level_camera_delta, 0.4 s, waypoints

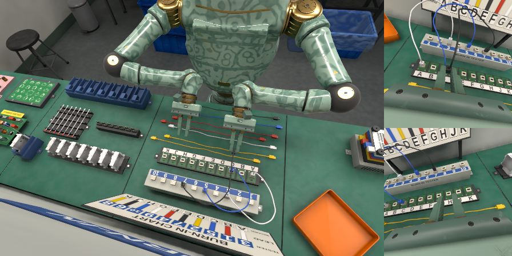R -98 691 392, -20 57 -79, -97 0 25, 21. L 99 692 315, -21 59 -78, -97 -1 25, 13. Base. Camera 818, -8 86 51, 100 9 0

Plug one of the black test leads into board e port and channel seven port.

R428486519499500500500 L422545495500500500487 B500500500
